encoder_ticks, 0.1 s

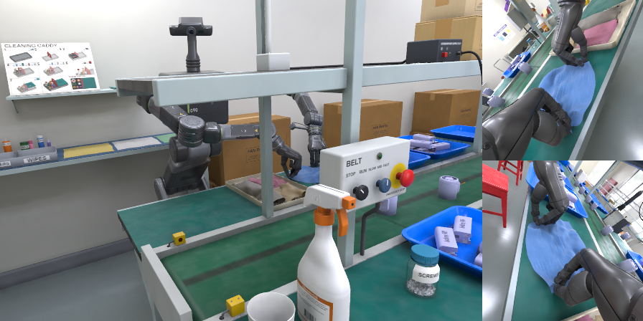R joints 71 -8 -91 73 48 -51 31, 435 239 16, 1 2 -100, 53 85 2, 0, tips 16 31 124, 22 44 124, 7 45 124, -10 43 56, -22 41 51. L joints 67 89 -93 108 97 -24 -26, 392 399 16, 3 -2 -100, -83 56 -3, 0, tips 16 -33 123, 22 -42 123, 5 -44 124, -10 -43 56, -22 -42 51. Torso joints 245. Base. Camera 1482 -620 461, -83 49 -27, 51 86 -5
2853,1960,1018,2877,2595,1467,2397,0,16,31,124,22,44,124,7,45,124,-10,43,56,-22,41,51,2807,3061,993,3279,3151,1777,1752,0,16,-33,123,22,-42,123,5,-44,124,-10,-43,56,-22,-42,51,245,0,0,2048

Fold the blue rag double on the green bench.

2857,1963,1022,2884,2597,1461,2398,0,17,48,119,21,39,121,5,39,121,-10,43,56,-21,41,51,2812,3067,1000,3285,3150,1766,1757,0,16,-44,119,21,-40,122,5,-38,121,-11,-43,56,-21,-42,51,245,0,0,2048
